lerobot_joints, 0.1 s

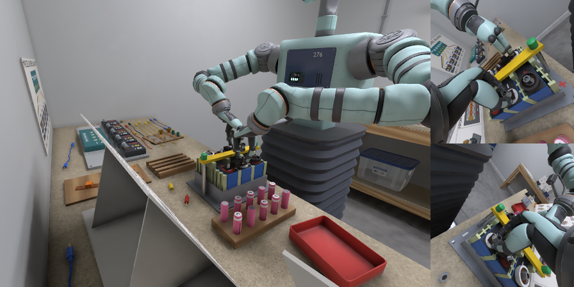R joints 56 47 -62 110 108 -71 -16, 364 -52 124, 0 -2 -100, -18 98 -2, 7, tips 13 26 104, 13 54 105, 6 37 55. L joints 59 48 -66 106 96 -60 1, 417 55 122, 0 2 -100, -18 98 2, 7, tips 12 -27 104, 13 -55 105, 5 -37 54. Torso joints 351. Base. Camera 822 482 378, -54 -77 -34, -82 57 2
{"right_j1.pos": 55.9, "right_j2.pos": 46.8, "right_j3.pos": -62.4, "right_j4.pos": 109.7, "right_j5.pos": 108.4, "right_j6.pos": -70.6, "right_j7.pos": -16.2, "right_grip.pos": 9, "right_thumb_x.pos": 12.7, "right_thumb_y.pos": 25.8, "right_thumb_z.pos": 103.9, "right_index_x.pos": 13.2, "right_index_y.pos": 53.9, "right_index_z.pos": 105.1, "right_middle_x.pos": 5.6, "right_middle_y.pos": 37.2, "right_middle_z.pos": 54.7, "left_j1.pos": 59.2, "left_j2.pos": 48.2, "left_j3.pos": -65.9, "left_j4.pos": 106.1, "left_j5.pos": 95.8, "left_j6.pos": -60.2, "left_j7.pos": 0.9, "left_grip.pos": 9, "left_thumb_x.pos": 12.5, "left_thumb_y.pos": -26.5, "left_thumb_z.pos": 104.1, "left_index_x.pos": 13.1, "left_index_y.pos": -54.8, "left_index_z.pos": 104.9, "left_middle_x.pos": 5.4, "left_middle_y.pos": -37.4, "left_middle_z.pos": 54.4, "t1.pos": 351.3, "forward.pos": 0.0, "left.pos": 0.0, "turn_left.pos": 0.0}

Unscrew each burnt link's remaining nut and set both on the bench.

{"right_j1.pos": 51.2, "right_j2.pos": 49.4, "right_j3.pos": -61.6, "right_j4.pos": 120.5, "right_j5.pos": 81.3, "right_j6.pos": -65.8, "right_j7.pos": 22.6, "right_grip.pos": 10, "right_thumb_x.pos": 13.1, "right_thumb_y.pos": 24.2, "right_thumb_z.pos": 103.4, "right_index_x.pos": 13.2, "right_index_y.pos": 54.4, "right_index_z.pos": 105.1, "right_middle_x.pos": 5.6, "right_middle_y.pos": 37.7, "right_middle_z.pos": 56.3, "left_j1.pos": 61.6, "left_j2.pos": 42.3, "left_j3.pos": -64.1, "left_j4.pos": 93.1, "left_j5.pos": 122.0, "left_j6.pos": -75.6, "left_j7.pos": -34.3, "left_grip.pos": 11, "left_thumb_x.pos": 12.4, "left_thumb_y.pos": -25.1, "left_thumb_z.pos": 104.0, "left_index_x.pos": 12.8, "left_index_y.pos": -54.5, "left_index_z.pos": 104.8, "left_middle_x.pos": 5.4, "left_middle_y.pos": -36.9, "left_middle_z.pos": 56.4, "t1.pos": 351.4, "forward.pos": 0.0, "left.pos": -0.1, "turn_left.pos": 0.0}
